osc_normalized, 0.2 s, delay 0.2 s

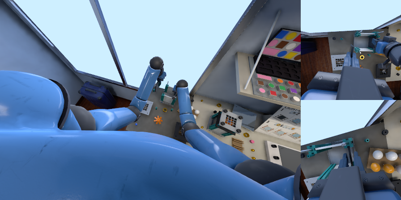R 610 -89 141, 29 -3 -96, -13 -99 -1, 21. L 575 84 316, 28 -8 -96, -28 -96 0, 5. Base. Camera 91 18 935, 43 12 -89, 28 -96 0

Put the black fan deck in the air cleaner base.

[-0.135, -0.174, 0.051, 0.006, 0.024, 0.016, 0.56, 0.121, -0.150, 0.030, -0.003, 0.003, 0.098, 1.00, 0.000, 0.000, 0.000]
